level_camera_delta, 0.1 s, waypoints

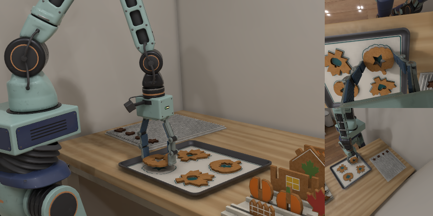R -44 455 1340, 0 100 1, -74 -1 67, 93. Base. Camera 1335, -2 23 97, 100 7 0

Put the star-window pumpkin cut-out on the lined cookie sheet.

R501502498500498500499 B500500500
